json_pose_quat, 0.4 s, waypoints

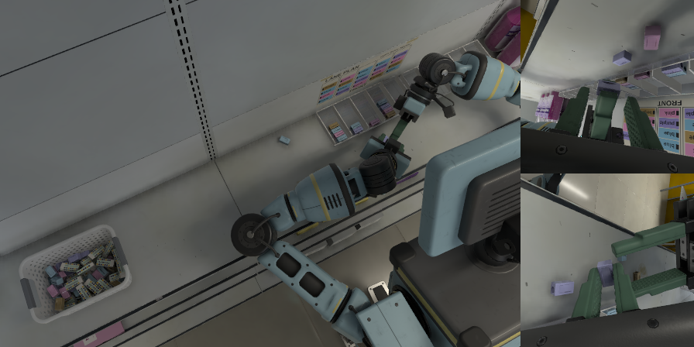R 441 -55 1076, -40 65 -64, -33 55 77, 16. L 430 -37 1091, 41 -65 -64, 85 52 2, 44. Base. Camera 177 484 2136, 30 -16 -94, -44 -90 1
{"right": {"position": [0.441, -0.055, 1.076], "rotation": [0.117, 0.242, -0.873, -0.408], "gripper": 0.016}, "left": {"position": [0.430, -0.037, 1.091], "rotation": [0.374, 0.447, 0.787, -0.201], "gripper": 0.044}, "base": [0.000, 0.000, 0.000]}

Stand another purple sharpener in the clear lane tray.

{"right": {"gripper": 0.012}, "left": {"position": [0.436, -0.047, 1.080], "rotation": [0.374, 0.446, 0.788, -0.201]}}
